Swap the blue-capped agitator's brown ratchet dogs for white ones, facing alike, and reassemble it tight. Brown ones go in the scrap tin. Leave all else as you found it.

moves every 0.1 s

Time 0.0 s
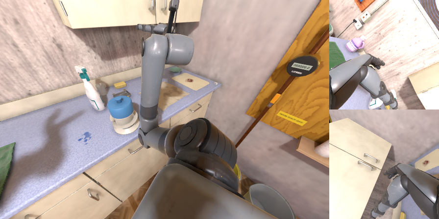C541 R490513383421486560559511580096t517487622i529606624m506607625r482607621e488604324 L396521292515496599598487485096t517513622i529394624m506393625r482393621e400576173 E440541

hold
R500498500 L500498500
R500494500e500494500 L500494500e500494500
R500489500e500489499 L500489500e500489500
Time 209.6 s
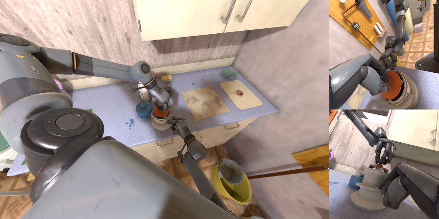C554 R511648332441556558492424565000t524544581i524548624m506544575r487540567e567625207 L500624342500600500411500545019t516473624i525440624m506435624r486457556e411541320 E530554

L498501501500556500500
L499501502500557501500
Ri500496498 L499501502500557501500
Ri500495498 L499501502500557501500
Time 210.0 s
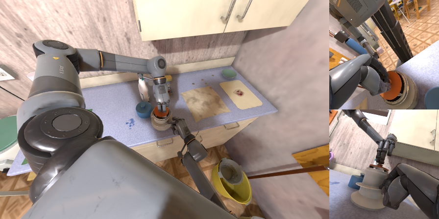C554 R511649332441556558492424565000t524544580i524549624m506544575r487540567e567625206 L499623343500600500485500599019t517474624i525441624m506436624r486457556e425549332 E530554

L500501503500557501500e539503518
L500501503500557500500
L501501503501557500500
Ri500494498 L501501502501557500500
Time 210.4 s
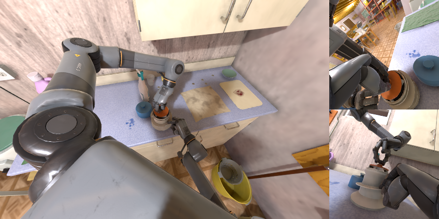C554 R511649332441556558492424565000t524544580i524549624m506544575r487540567e567625206 L498623344500600500564500577019t517474624i525441624m506436624r486457556e439549338 E530554

L502501502501557500500
L502501502500557500500e514486503
Ri499493497 L502501502500557500500
L503501501501558499500
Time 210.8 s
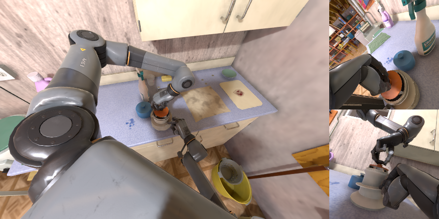C554 R511649332441556558492424565000t524544580i524549624m506544575r487540567e567625207 L499624344500600500599500513019t517473624i525440625m506436624r486457556e445545339 E530554

R500505501 L503501501501558499500
Ri499492497 L503501500500557499500
Ri499494498 L503501499500557499500
Ri499493497 L503501499500557499500
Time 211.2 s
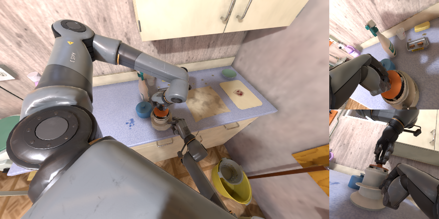C554 R511649332441556558492424564000t524544580i524548624m506544575r487540567e567625207 L500624345500600500575500434019t517473624i525440625m506436624r486457556e439538337 E530554

R500505501i499492497 L502501498500558499500
L502501498499558498500t500481495i500508497m500509497
Ri499493497 L502501497499557498500
L501501497500554498500
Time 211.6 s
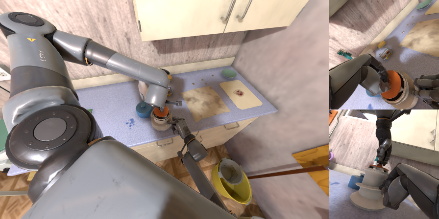C554 R511649332441556558492424564000t524544581i524547624m506544575r487540567e567625207 L501624344500600500489500401019t516473624i525441624m506436624r486457556e420533326 E530554

Ri499493497 L500501497500549498500
Ri499492497 L500501497499544498500
Ri499491496 L501500499499530498500
Ri499492497 L501500500500513498500
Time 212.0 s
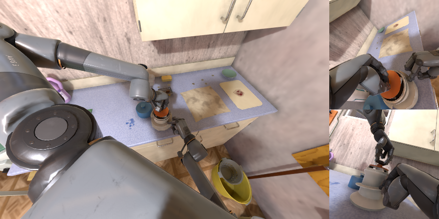C554 R511649332441556558492424564000t524544581i523547624m506544575r487540567e567625207 L501624343500600500433500425019t516473624i525441624m506436625r486457556e408531314 E530554

Li500507498
Ri499494497 Lt501486497i500505499m500507498
Lt501487497i500504499m500506498
Lt501494499i500502499m500503499
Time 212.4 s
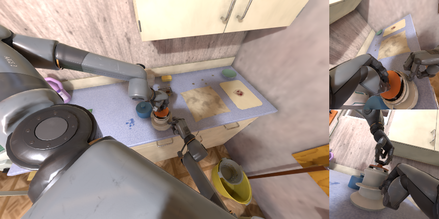C554 R511648332441556558492424564000t524543581i523547624m506544575r487540567e567625207 L501624343501600500431501427019t515474624i525440625m506435625r486457556e408531313 E530554

Ri500495498 L501501500500499500500t501500500i500500499m500500499
L501501500500498500500t500501500i500499500m500499500
L501501500499498500500t500501500i500498500m500499500
L500501501499494500500t500502500i500498500m500498500
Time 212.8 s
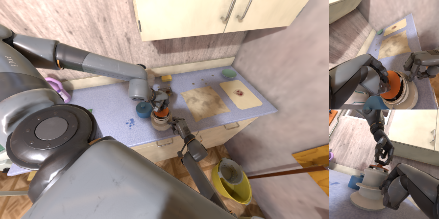C554 R511649332441556558492424565000t524543581i523547624m506544575r487540567e567625207 L501624343501600500433500426023t515475624i525439624m506434625r486457556e408531314 E530554

L500500502500489500500t500504500i500496500m500496500
L500501502500475501500t501508499i501488500m500490499r500502504
L499501502500457501500i501487501m500490500r500503506
L500500503500447501500t501504500m500494500r500502507
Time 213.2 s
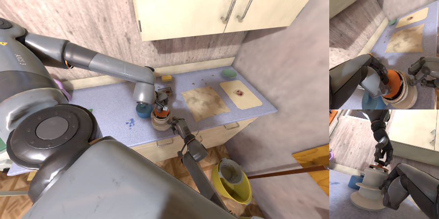C554 R511649332441556558492424565000t524543581i523547624m506544575r487540567e567625207 L501624343501600499465500406038t516482623i526429624m506425624r487459560e414532320 E530554

L500500504500444501500r500501506e547510538
L500501504500444502500m500501500r500500504e551512535
L499500503501444502500r500500503e548515528
L499500502501444502500
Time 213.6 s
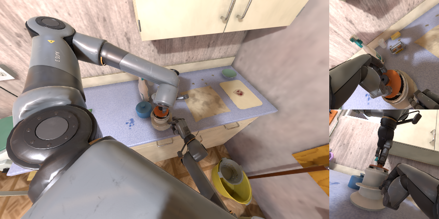C554 R511648332441556558492424565000t524543581i523547624m506544575r487540567e567625207 L500624344501600500546500411042t516483624i526425625m506424625r487460566e433537334 E530554

L498500502500444501500
L498501501500444501500
L498501501499445501500e523506507
L498501501500445501500e515499504
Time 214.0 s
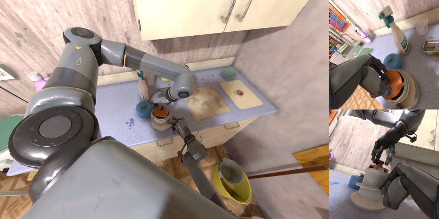C554 R511648332441556558492424565000t524543581i523547624m506544575r487540567e567625207 L500624344500600500597500475042t516483624i526425625m506424625r487460566e444543339 E530554

L498500501500445501500
L498501500500445500500
L498501501500445500500
L498501500500445500500
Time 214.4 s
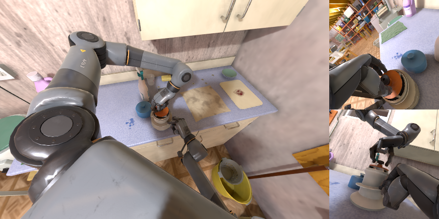C554 R511648332441556558492424565000t524543581i523547624m506544575r487540567e567625207 L499623344499600500583500555042t516483624i526425625m506424625r487460566e444547339 E530554

L499501499500445500500e479503494
L499500499500445500500
Ri500495498 L499501500501445500500e465503487
L499501499501445500500
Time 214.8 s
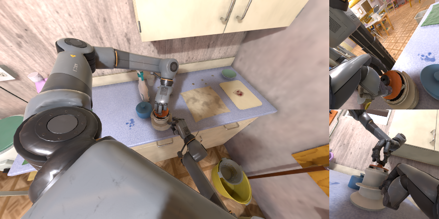C554 R511649332441555558492424564000t524543581i523547624m506544575r487540567e567625207 L499624343499600500515500599042t516483624i526425625m506424625r487460566e433549335 E530554

L500500499500445500500
L501500500500445499500
L501501500501445499500
L501500499501445500500
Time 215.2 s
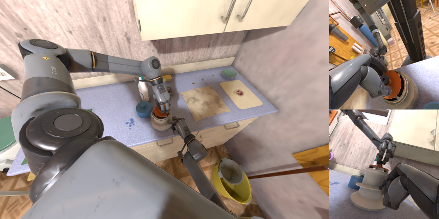C554 R511648332441556558492424565000t524543581i523547624m506544575r487540567e567625207 L499624343499600499437500578042t516483624i526424625m506424625r487460566e417546326 E530554

L501500499501445500500
L501500500501448499500
Ri500496498 L501500501501454499500
L502500500501461499500
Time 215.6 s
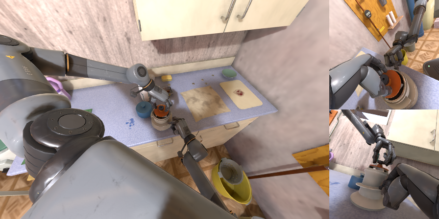C554 R511648332441556558492424565000t524543581i524547624m506544575r487540567e567625207 L500624343499600499401500512042t516483624i526424625m506424625r487460566e406538314 E530554

Ri500497498 L502500500501477499500
hold
Ri500497499
Ri500498499
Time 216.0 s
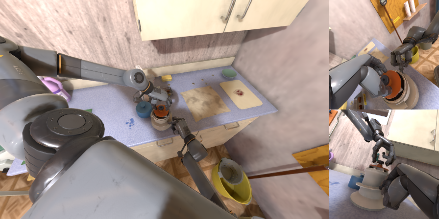C554 R511648332441556558492424565000t524543581i524548624m506544575r487540567e567625207 L500624343501600499400500491042t516483624i526424625m506424625r487460566e405536312 E530554

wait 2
Ri500497498
hold
Ri500497498
Ri500498498
hold
Ri500498499 L500501502
Ri500499499
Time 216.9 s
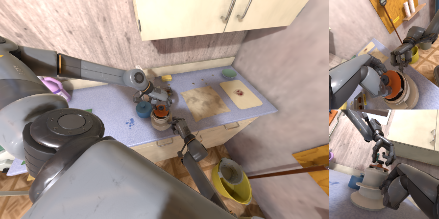C554 R511648332441556558492424565000t524543581i524548624m506544575r487540567e567625207 L500624343501600500400501492042t516483624i526424625m506424625r487460566e405536312 E530554

Ri500499499
Ri500499499
Ri500500499 Lt500499500i500502500
Ri500500499 L500500501t500494500i499506500m500505500
L500499501500500501500i499506500
Ri500500499 Lt500494500i499507500m500505500
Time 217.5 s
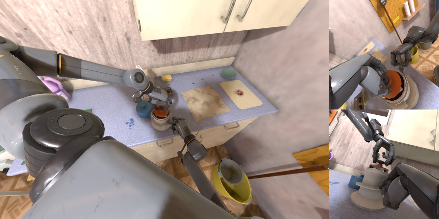C554 R511648332441556558492424565000t524543581i524548624m506544575r487540567e567625207 L500623343500600500400500492034t516479624i526429625m506428625r487460566e405536312 E530554

Ri500500499 L500499501t500495500i499507500m500505500
Ri500501500 L500500501500511500500t500495500i499507500m500505500
L499501501500528500500t500495500i499507500m500505500
L499501501500539500500t500498499i499507499m500505500
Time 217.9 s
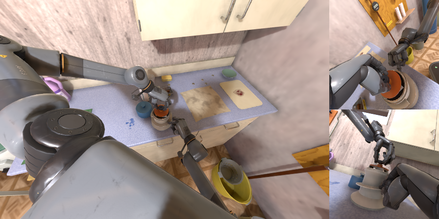C554 R511648332441556558492424565000t524543581i524549624m506544575r487540567e567625207 L500623343499600500401499511023t517474624i525437625m506433625r487460566e406538314 E530554

L499501502500547500500t500500499i500502499m500505500
L498501502500553500500t501493498i500505498m500502499
L498501502499556500500t501485497i499507498m500504498r500500497
Ri500501500 L498501503499557500500t502478495i499511497m500507497
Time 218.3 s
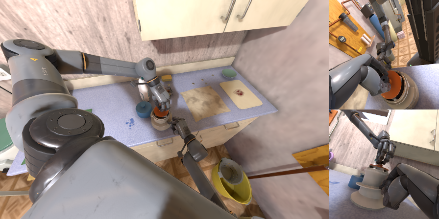C554 R511648332441556558492424565000t524544581i524549624m506544575r487540567e567625207 L499623343500600500436500577020t517474623i525439625m506435624r487460566e415546325 E530554

L499501503500557500500m500507497r500500497
L500501502500555501500m500508497r500500497e539508523
L501501502500543501500t501481494r500500497
L501501502500528501500
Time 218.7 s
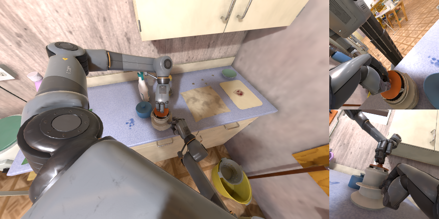C554 R511649332441556558492424565000t524544581i524549624m506544575r487540567e567625206 L499623343501600500502500600019t517472624i525439625m506435624r487460562e430551334 E530554

Ri500501500 L500501501501521500500r500500497e513498507
L500501500501519500500
L500501500500519501500
Ri500502500 L501501501500521501500r500499498
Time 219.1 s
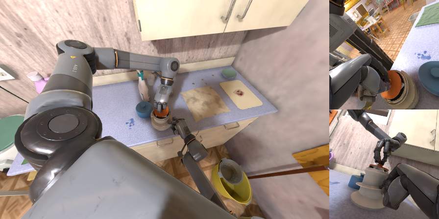C554 R511648332441556558492424565000t524544581i524549624m506544575r487540567e567625207 L499623344500600500537500593019t517472624i525439625m506435624r487460559e435551336 E530554

Ri500502500 L501501501500533500500
Ri500502500 L501501501501547499500
L501501501501555500500r500499499
Ri500502500 L502501501500557500500e517484504
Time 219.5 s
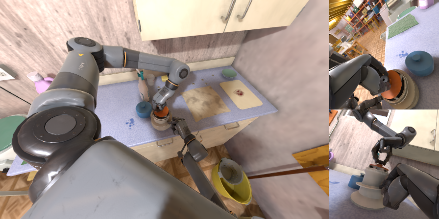C554 R511649332441556558492424565000t524544581i524550625m506544575r487540567e567625206 L499623344501600500585499553019t517472624i525439625m506435624r487458557e442549339 E530554

L502501501500557500500
L502501501500557500500
Ri500501500 L502501501500558499500e497482498
L502501500500557499500
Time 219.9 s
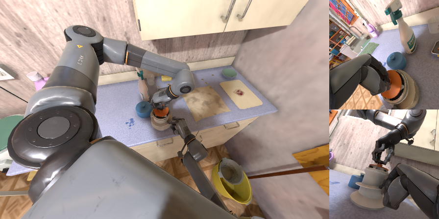C554 R511649332441556558492424565000t524544581i524550625m506544575r487540567e567625207 L499624345500600499596500471019t517472624i525439625m506435624r487458557e444542339 E530554

L502501500501557499500
Ri500501500 L502501499501558499500
L502501499500557499500
L501501499499557499500
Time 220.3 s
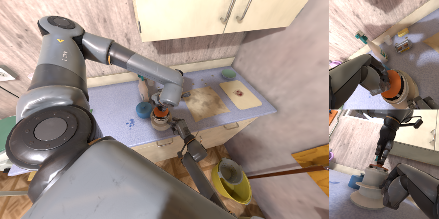C554 R511650332441556558492424565000t524544581i524550625m506544575r487540567e566625207 L500625345499600500541500409019t516472623i525439625m506435625r487458557e433536334 E530554

L501501498499557498500
L501501498500557498500
L500501498500552498500
L500501498500546499500
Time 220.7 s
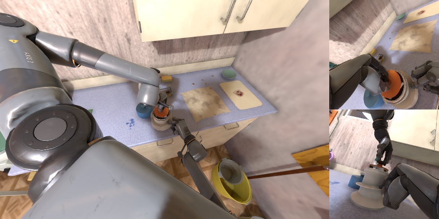C554 R511650332441556558492424565000t524544581i524550625m506544575r487540567e567625207 L501625344499600500462500408019t516472623i525439625m506435624r487458557e414532320 E530554

L500500499499538499500
L500500500499521498500
hold
L501500501500501499500
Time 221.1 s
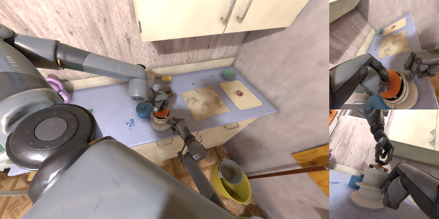C554 R511650332441556558492424565000t524544581i524550625m506544575r487540567e567625207 L501625343500600500432500427019t516472623i525439625m506435625r487458557e408531314 E530554

hold
hold
L501500500500499500500t502488497i499507498m500506498
Ri500500499 Lt500497500i500502500m500501500
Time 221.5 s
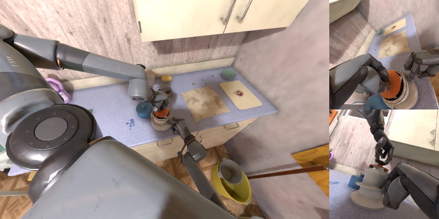C554 R511650332441556558492424565000t524544581i524550625m506544575r487540567e567625207 L501625343500600500432500426019t516472623i525439625m506435625r487458557e408531314 E530554

Ri500500499 L501500500500498500500t500501500i500499500m500499500
Ri500500499 L501501500499497500500t500501500i500498500m500498500
Ri500500499 L500501500499493500500t501501500i500498500m500498500
Ri500500499 L500501501500486501500t501502500i500497500m500498500
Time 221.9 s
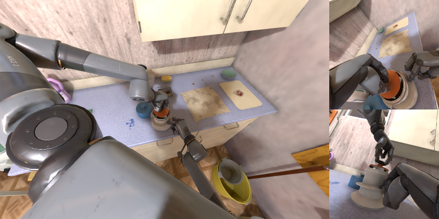C554 R511650332441556558492424565000t524544581i524550625m506544575r487540567e566625207 L501625343500600499437500423023t515474624i525437625m506432625r487458557e409531315 E530554

L500501502500469501500t501506500i501491500m500494500r500501502
R500505501 L500501503500453501500t500509499i501487499m500489499r500501505
L500500504500446501500t500506500m500488499r500501505e543507536
R501505500 L500500504501444501500m500495500r500501506
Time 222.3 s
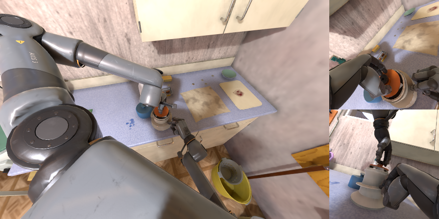C554 R511649332441556558492424564000t524544581i524550625m506544575r487540567e567625207 L501624344501600499493499400041t516482623i526426625m506422624r487459561e420533326 E530554

L500500504501444502500t501501500i500498500m500501500r500501505
R500505501 L499500503500444502500m500504500
Ri500499499 L498500502500444501500m500503500r500500502
Ri500499499 L498501501500444501500r500500501e531515513
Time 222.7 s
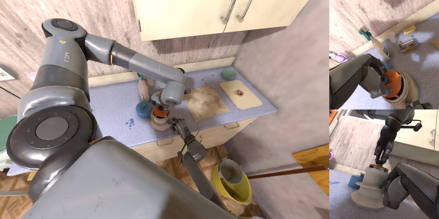C554 R511649332441556558492424565000t524544581i524550625m506544575r487540567e567625207 L500624345501600500569499428042t517482623i526424625m506423624r487460566e438539336 E530554

Ri500499499 L498501501500444501500r500500501
Ri500499499 L498501501499445501500e515513505
Ri500499499e499500501 L498501501499445501500
L498500501500445501500
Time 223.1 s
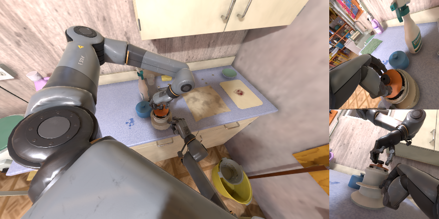C554 R511648332441556558492424565000t524544581i524551625m506544575r487540567e567625207 L499623344500600500600500503042t517483623i526424625m506424624r487460567e445544339 E530554

Ri500498499 L498500501500445500500
L498502500500445500500
Ri500498499 L499501500501445500500
Ri500498499 L499500499501445500500
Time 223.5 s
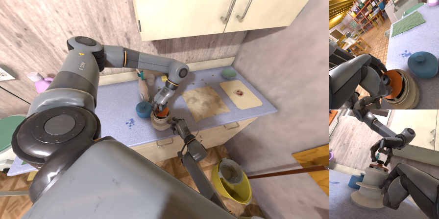C554 R511649332441556558492424565000t524544581i524550625m506544575r487540567e567625207 L499624344500600500565500576042t517483623i526424625m506424624r487460567e440550338 E530554

Ri500498499 L499500499500445500500
Ri500498499 L499500499500445500500
Ri500498499 L500501499500445499500e463493482
Ri500498499 L500501499501444499500
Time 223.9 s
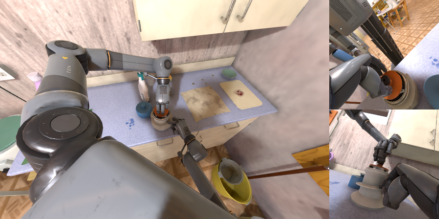C554 R511649332441556558492424565000t524544581i524550625m506544575r487540567e567626207 L499624343499600500498500600042t517483623i526424625m506424624r487460567e427549332 E530554

Ri500498499 L500500500501445500500
L501499500500445500500
L502500500501445499500
L501500500501446499500
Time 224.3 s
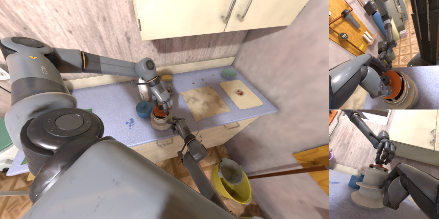C554 R511648332441556558492424565000t524544581i524550625m506544575r487540567e567625207 L499623343499600500425499566042t517483623i526424625m506424624r487460567e412543321 E530554

L501500500501451499500
L502500500501456500500
Ri500497498 L502500500501465500500
Ri500497498 L502500500501482499500
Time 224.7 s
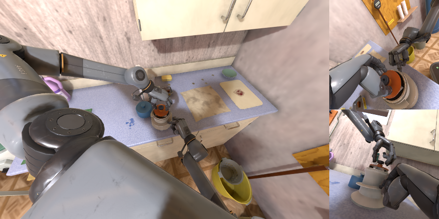C554 R511648332441556558492424565000t524544581i524550625m506544575r487540567e567625207 L500623343499600500400499496042t517483623i526424625m506424624r487460567e405536312 E530554

Ri500497498 L501500500500495499500
hold
hold
hold
Lt500496500i500504500m500504500
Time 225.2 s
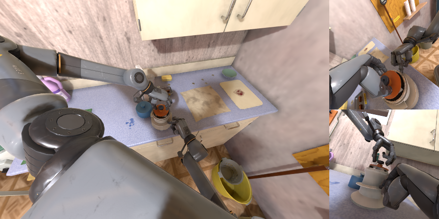C554 R511648332441556558492424565000t524544581i524550625m506544575r487540567e567625207 L500623343500600500400500491042t517483623i526424625m506424624r487460567e405536312 E530554

Li500505500m500505500
Lt500496500m500505500
Lt500496500i500505500m500505500
Li500505500m500505500
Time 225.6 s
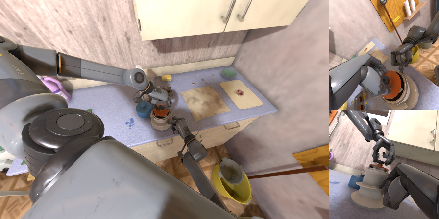C554 R511648332441556558492424565000t524544581i524550625m506544575r487540567e567625207 L500623343500600500400500491033t517478623i526429625m506430624r487460567e405536312 E530554

Lt500496500i500505500m500505500
Lt500496500i500505500m500505500
Lt500496500i500505500m500505500
Lt500501500i500505500m500502500
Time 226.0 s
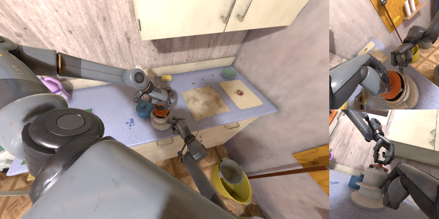C554 R511648332441556558492424565000t524544581i524550625m506544575r487540567e567625207 L500623343500600500400500491024t517475624i525434625m506434625r487460567e405536312 E530554

Li500505500m500499500
Li500505500
Li500505500
Lt500496499i500501499m500502499
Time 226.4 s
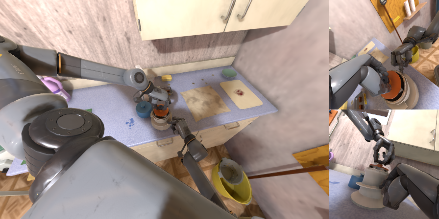C554 R511648332441556558492424565000t524544581i524550625m506544575r487540567e567625207 L500623343500600500400500491023t517477624i525440625m506434625r487460567e405536312 E530554

Lt500491498i500503498m500505498r500500498
Lt500490498i500504498r500500497
Lt501490498i500505498m500505498
L500500501500506500500t501489498i499506498m500506498r500500497
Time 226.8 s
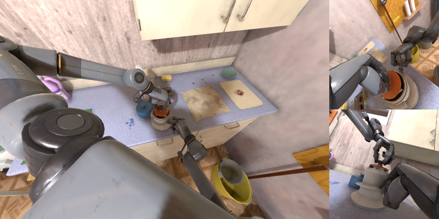C554 R511648332441556558492424565000t524544581i524550625m506544575r487540567e567625207 L500623343500600500400500492020t517474623i525440624m506435624r487460564e405536312 E530554

L499501501500522500500t501488497r500500497
L498501501500535500500
L498501501499543500500t501487497i499507498m500507498r500500497
L499501501499550500500t501486497i499508498
